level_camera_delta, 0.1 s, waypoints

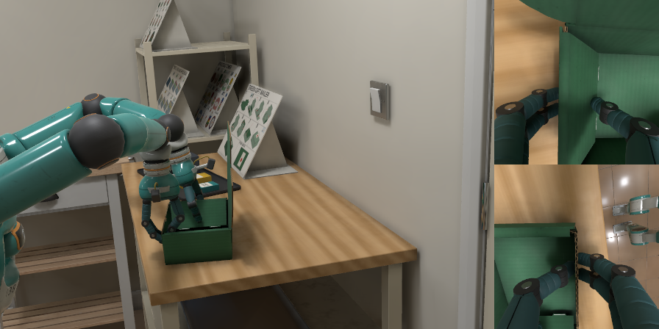R -221 485 1286, 0 100 0, -100 0 -10, 0, tips 0 -8 144, 12 6 146, -12 6 146. L -156 498 1452, 23 97 -4, 4 -5 -100, 36, tips 0 27 144, 12 -26 146, -12 -26 146. Base. Camera 539, -2 25 97, 100 6 0

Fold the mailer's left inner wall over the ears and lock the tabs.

R499503499501500500500t500520489i500483491m500486494 L500508504501500500494t500498500i500503500m500503500 B500500500
